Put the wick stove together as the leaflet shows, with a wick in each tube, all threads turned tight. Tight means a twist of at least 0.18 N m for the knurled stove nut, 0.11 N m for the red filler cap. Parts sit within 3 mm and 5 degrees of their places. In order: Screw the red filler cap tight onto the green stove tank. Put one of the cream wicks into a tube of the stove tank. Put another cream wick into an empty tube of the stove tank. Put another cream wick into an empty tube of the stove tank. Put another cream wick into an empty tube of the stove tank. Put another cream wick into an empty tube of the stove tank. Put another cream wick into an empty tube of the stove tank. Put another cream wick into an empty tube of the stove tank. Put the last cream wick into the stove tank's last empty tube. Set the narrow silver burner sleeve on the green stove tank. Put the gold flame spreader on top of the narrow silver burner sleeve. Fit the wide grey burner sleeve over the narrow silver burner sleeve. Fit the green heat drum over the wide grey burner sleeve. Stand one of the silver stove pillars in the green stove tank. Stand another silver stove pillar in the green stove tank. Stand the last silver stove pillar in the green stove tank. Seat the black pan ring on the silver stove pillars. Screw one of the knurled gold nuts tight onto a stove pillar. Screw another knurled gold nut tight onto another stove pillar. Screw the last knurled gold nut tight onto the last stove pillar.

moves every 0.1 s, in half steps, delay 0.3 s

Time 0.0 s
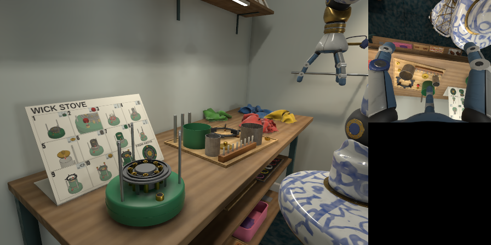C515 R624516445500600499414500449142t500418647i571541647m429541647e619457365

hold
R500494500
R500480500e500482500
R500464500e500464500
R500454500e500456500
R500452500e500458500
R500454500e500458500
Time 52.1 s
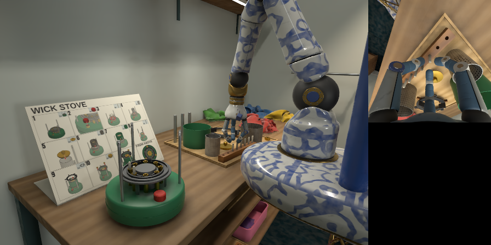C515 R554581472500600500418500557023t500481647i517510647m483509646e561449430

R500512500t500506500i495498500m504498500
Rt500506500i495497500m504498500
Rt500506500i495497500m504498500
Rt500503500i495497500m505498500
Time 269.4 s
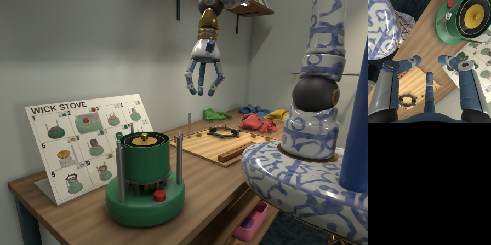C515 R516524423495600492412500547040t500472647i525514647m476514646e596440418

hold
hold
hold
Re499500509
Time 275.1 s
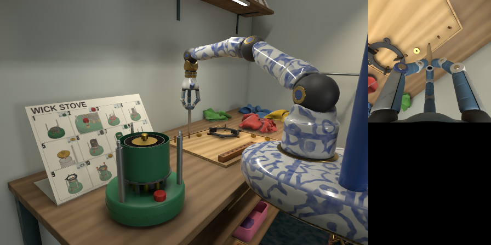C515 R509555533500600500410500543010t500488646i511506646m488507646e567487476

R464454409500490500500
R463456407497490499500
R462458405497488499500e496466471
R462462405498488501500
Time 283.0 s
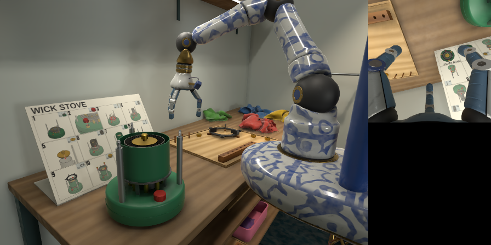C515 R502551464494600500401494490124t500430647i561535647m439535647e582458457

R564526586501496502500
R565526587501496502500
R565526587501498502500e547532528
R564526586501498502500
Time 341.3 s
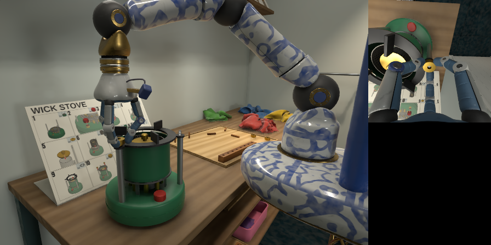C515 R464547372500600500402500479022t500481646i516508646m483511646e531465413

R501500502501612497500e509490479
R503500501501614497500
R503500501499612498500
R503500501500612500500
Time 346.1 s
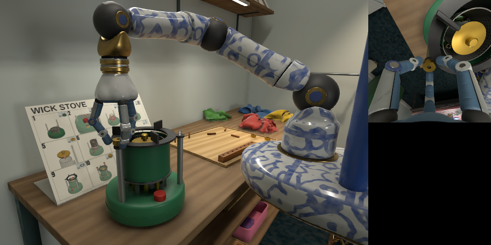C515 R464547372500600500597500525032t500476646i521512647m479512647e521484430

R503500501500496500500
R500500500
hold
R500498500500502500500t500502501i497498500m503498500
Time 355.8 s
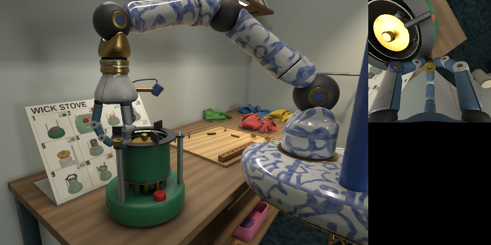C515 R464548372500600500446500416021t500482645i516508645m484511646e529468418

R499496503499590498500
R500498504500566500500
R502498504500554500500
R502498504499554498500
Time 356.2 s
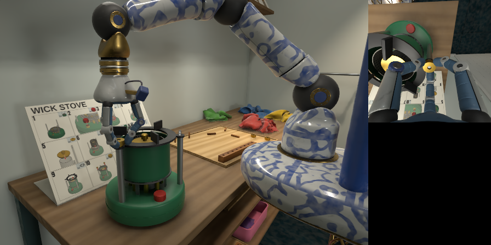C515 R464548371500600500401500483021t500482645i515508645m484511646e531465413

R502498504499554498500
R502498504500552500500
R502498504500552500500
R502498504502552499500
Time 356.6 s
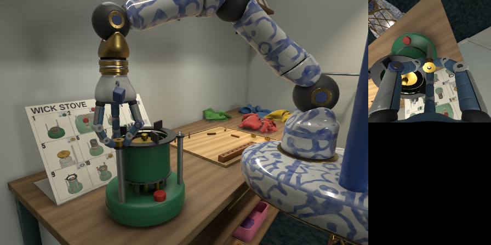C515 R464548372501600500404501526021t500482645i515508645m484510646e532464410

R503498503501554497500i478492487m519480485
R503498501499554498500
R503498501500552500500
R503498501500552500500e505496496
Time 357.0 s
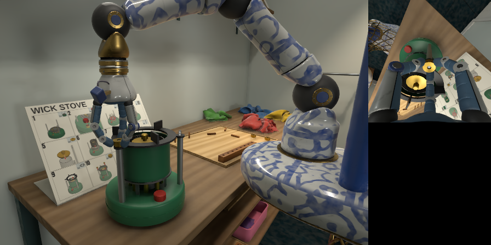C515 R464548372500600500421500562021t500481645i515508645m485510645e533463408

R501498502500554500500m520485486
R501498502500554500500
R502498499500554500500t500518491m520486487
R500498500499550498500
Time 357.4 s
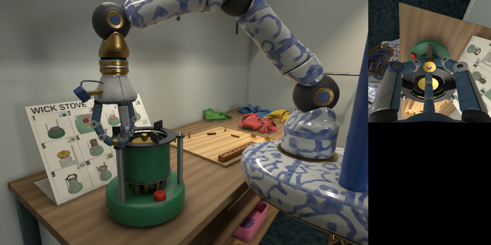C515 R464548372500600500452501588020t500481645i515509645m483506645e534462406

R500498500499538498500
R500498500500526500500
R500498500500520500500i475495487m517481486
R500498500500520500500
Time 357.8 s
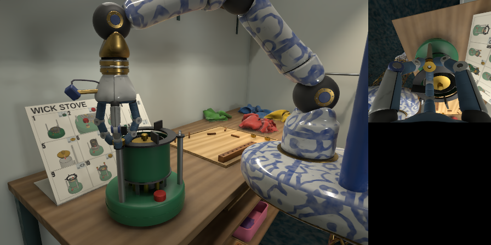C515 R464547372501600500487501599020t500481645i517506645m485510645e535461404

R500498500500520500500i474497487m516479486
R503498501500518500500
R503498501500518500500i476499488m517477486
R504498498500518500500
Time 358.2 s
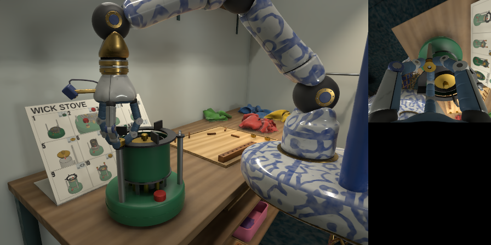C515 R464547372501600499503501600020t500482645i516505645m485511645e535461403

R504498498500518500500i475501488m516476485
R503498501500518500500
R503498501500520500500i474502488m516475485
R503498501500520500500i473502487m521482485
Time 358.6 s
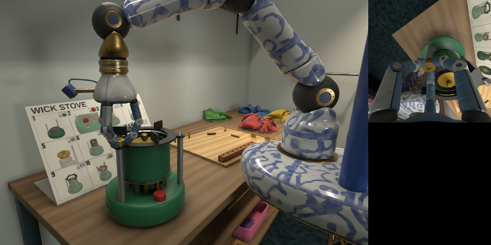C515 R464547372500600499515501599020t500482645i516504645m485512646e535460402

R503498503500518500500m522488486
R505500507502518499500t501511494i473496486m519504494
R509502507501520497500t500511494i478492487m517507495
R509502505501520497500
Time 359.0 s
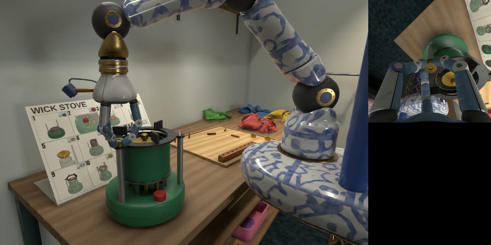C515 R463547371499600499529501596013t500488643i514509645m489490638e536460401

R509504507499518498500
R509504507499520498500
R509504507501532497500t500510495i476496487m516504494
R509504505501546497500
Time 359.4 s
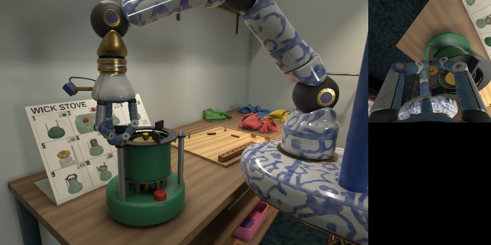C515 R463547371500600499542501591009t500490642i513507644m490491638e536460400

R510504504501552497500i475498488e503496497
R512506503501550497500i477499489m516502493
R512506503502532499500i479497488m516504494
Rt500510495i480492487m518503494
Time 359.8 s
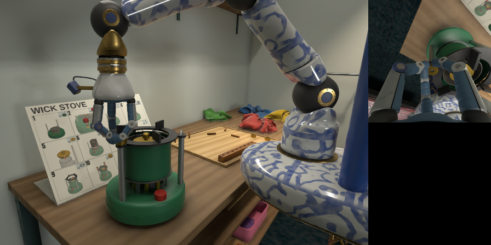C515 R462547372500600499565501576006t500492642i512504644m491492638e536460399

hold
Ri483496490
Rt500510495i483497491m517504493
Rt500509496i485498493m516505494
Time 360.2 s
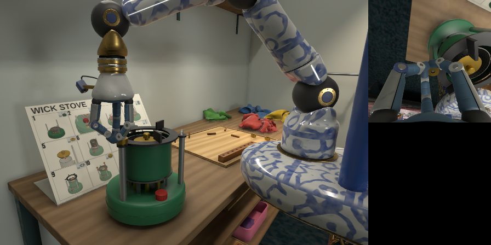C515 R462547372499600499578501562001t500493641i507498641m492491639e537459398

R510504504t500508496i486499493m514505495
R508506503t500507497i488500494m512506496
R505506502t500504499i491502497m510508499
R503504503t500502500i494504499m507510501
R503504503t500500501i496505500m504511502
R503504503t500498501i499506501m502512503
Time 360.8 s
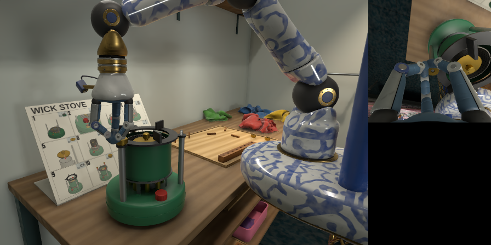C515 R462547371499600499578501562002t500493642i507497642m492491640e536460398

R503502503t500498502i499506502
R503502503t500498502i500505502m501513504
R501502502t500496502i501505502m500513504
R498502501t500494502i504506503m495510505
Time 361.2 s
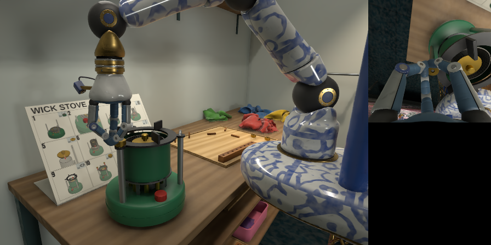C515 R461547371499600499578501562003t500492644i508500643m491492641e535461397

R497502499i504506502
hold
Ri501501500m497509503
Rm497510504
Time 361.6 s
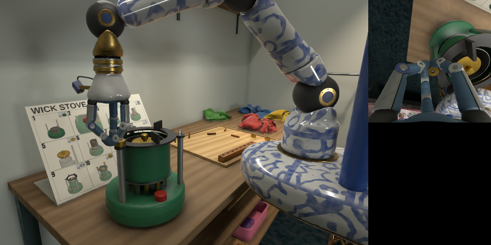C515 R460547371499600500578501562008t500489645i511505646m488494643e534462397

R500500500500500500500m496512504
Rm496513504
Rm496514504
Rm496515504
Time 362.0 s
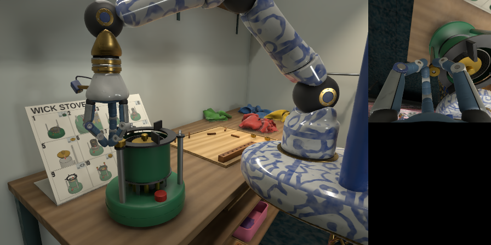C515 R460546370499600499579501562011t500486646i513508647m488497644e534462397

Rm496516504
Rm496517504
R502502504m496519504
R499500503m496520504
R496498502m497520504
R499492503m498520503
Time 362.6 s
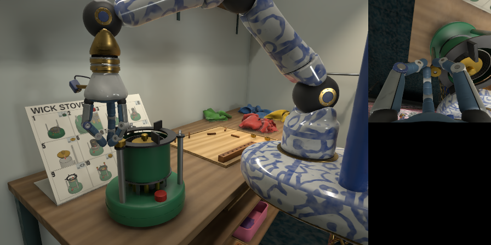C515 R459546370499600499579501562011t500486647i513507647m488500645e534462397

R502486504m499519503
R507480506m500518502
R512476508m501516501
R515474511m503515500
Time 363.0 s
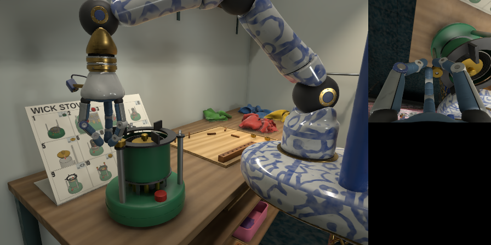C515 R458545369499600499579501562014t500486647i513507647m486508647e533463396

R519478509m502499499
R515488505m503490498
R509494501m502488498
Rm501490499
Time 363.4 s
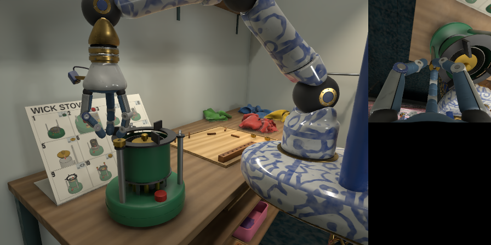C515 R460540371499600499579501562021t500486647i513507647m487523649e536460397

hold
hold
R503502501500484500500t500494500i504502500m495501500
R505504502500464500500t500489500i509505500m490504499
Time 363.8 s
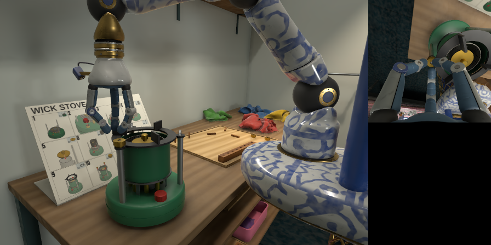C515 R461539371499600500578501562013t500486647i513507647m488510647e537459397

R507506501500434500500t500489500i509505500m490505499
R507506501501406502500i507504500m493504500
R507506501501394502500
R507506501503394501500
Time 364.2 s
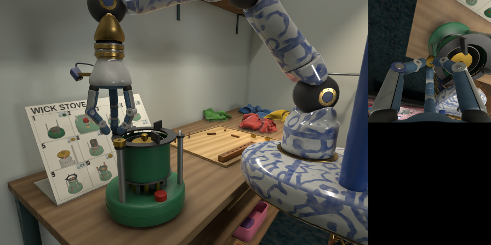C515 R462540371500600499565501576025t500479647i517510646m483510646e537459399

R507506501503392501500e493506525
R507506501500392500500
R503502503500392500500
R500500500501392502500
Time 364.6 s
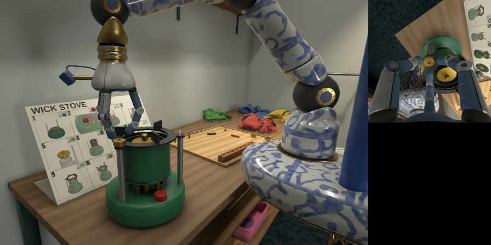C515 R464541371500600500492500600036t500474647i522513646m478513647e536459403

R500500500501392502500
R501500502500392500500
R500500500500392500500e488514527
R500500500500392500500
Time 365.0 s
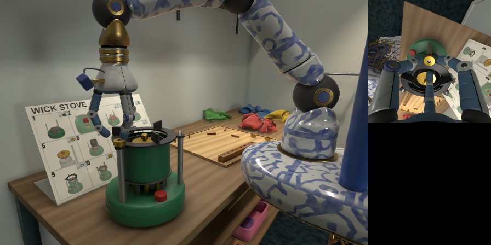C515 R464542371499600500422499562036t500474647i522513646m478513647e535461408

R501500502500392500500
R500498500501392502500
R500500500501394502500
R500500500501400502500e489518524
